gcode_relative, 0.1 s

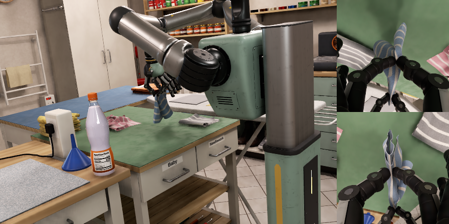R 599 -154 1044, -4 9 -99, -89 -47 -1, 0, tips 0 -12 144, 23 78 145, 0 5 147, -23 77 145. L 545 -55 1043, 7 -12 -99, 89 46 1, 0, tips 0 14 144, 23 -77 145, 0 -3 144, -23 -77 145. Base. Camera -604 1096 1347, 67 -70 -24, -74 -67 -10

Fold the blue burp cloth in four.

T1 G91 G1 X-0.8 Y-0.5 Z0.6 A0.1 B-0.2 C4.0 S0.0
T2 G91 G1 X-7.1 Y-4.9 Z0.0 A-0.4 B-0.3 C3.2 S0.0
